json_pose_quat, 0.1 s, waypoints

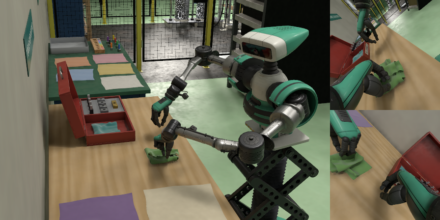R 497 -214 88, 0 0 -100, 99 16 0, 3, tips 14 37 125, 24 56 125, 6 56 126, -10 41 66, -22 39 60. L 527 -1 40, 0 -6 -100, -1 100 -6, 8, tips 15 -34 124, 24 -57 126, 6 -58 126, -10 -40 66, -22 -39 59. Base. Camera 978 1469 951, -26 -87 -41, -96 28 2
{"right": {"position": [0.497, -0.214, 0.088], "rotation": [0.001, 0.648, 0.762, -0.001], "gripper": 0.003, "thumb": [0.014, 0.037, 0.125], "index": [0.024, 0.056, 0.125], "middle": [0.006, 0.056, 0.126], "ring": [-0.010, 0.041, 0.066], "little": [-0.022, 0.039, 0.060]}, "left": {"position": [0.527, -0.001, 0.040], "rotation": [0.002, 0.007, -1.000, 0.030], "gripper": 0.008, "thumb": [0.015, -0.034, 0.124], "index": [0.024, -0.057, 0.126], "middle": [0.006, -0.058, 0.126], "ring": [-0.010, -0.040, 0.066], "little": [-0.022, -0.039, 0.059]}, "base": [0.000, 0.000, 0.000]}

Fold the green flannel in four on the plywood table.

{"right": {"position": [0.497, -0.214, 0.087], "rotation": [0.004, 0.644, 0.765, 0.001], "thumb": [0.015, 0.038, 0.125], "middle": [0.006, 0.056, 0.125], "little": [-0.021, 0.039, 0.060]}, "left": {"position": [0.526, -0.002, 0.030], "rotation": [0.002, 0.007, -0.999, 0.031], "gripper": 0.002, "thumb": [0.015, -0.039, 0.123], "index": [0.023, -0.054, 0.125], "middle": [0.006, -0.054, 0.125]}}
